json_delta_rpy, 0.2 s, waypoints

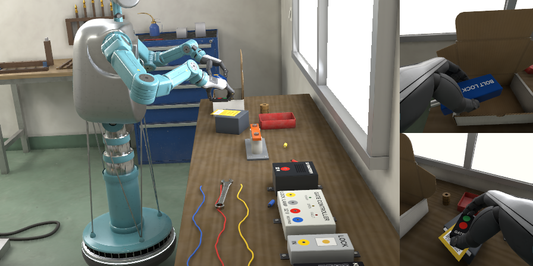R 481 -192 145, 16 51 -85, 98 -18 8, 61, tips 16 7 124, 21 80 125, 4 86 126. L 521 192 145, 10 -61 -79, -98 -17 0, 44, tips 14 -17 124, 21 -76 125, 3 -76 125. Base. Camera 235 -2302 713, 7 94 -32, 99 -9 -6

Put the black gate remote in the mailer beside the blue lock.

{"right": {"position": {"x": 0.0, "y": 0.0, "z": 0.1}, "grip": 0.48, "thumb": {"thumb_x": 1.1, "thumb_y": 26.9, "thumb_z": -3.0}, "index": {"index_x": -0.9, "index_y": -11.6, "index_z": -1.8}, "middle": {"middle_x": 1.0, "middle_y": -14.0, "middle_z": -2.9}}, "left": {"position": {"x": -0.4, "y": 0.4, "z": 1.0}, "grip": 0.30, "thumb": {"thumb_x": 2.9, "thumb_y": -30.9, "thumb_z": -7.9}, "index": {"index_x": -0.7, "index_y": 19.1, "index_z": -5.0}, "middle": {"middle_x": 0.1, "middle_y": 10.1, "middle_z": -3.0}}, "base": {"forward": 0.6, "left": 55.9, "turn_left": -2.5}}
